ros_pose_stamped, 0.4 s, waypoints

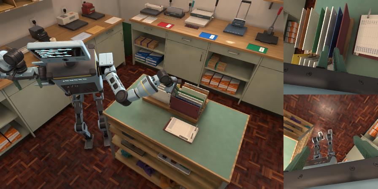R 382 -202 434, 0 0 -100, 0 -100 0, 110. L 375 743 250, -5 61 -79, 66 -57 -48, 13. Base. Camera 1313 334 1166, -72 11 -69, 15 99 0
right_pose: {position: {x: 0.3818, y: -0.2020, z: 0.4339}, orientation: {x: -1.000, y: 0.000, z: 0.000, w: 0.001}}
right_gripper: {position: 0.1100}
left_pose: {position: {x: 0.3750, y: 0.7433, z: 0.2496}, orientation: {x: -0.882, y: -0.343, z: -0.094, w: 0.310}}
left_gripper: {position: 0.0129}
base: {forward: 0.0000, left: 0.0000, turn_left: 0.000}

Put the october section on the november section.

right_pose: {position: {x: 0.3817, y: -0.2019, z: 0.4340}, orientation: {x: -1.000, y: 0.000, z: 0.000, w: 0.000}}
left_pose: {position: {x: 0.3222, y: 0.7898, z: 0.2528}, orientation: {x: -0.890, y: -0.371, z: -0.182, w: 0.193}}
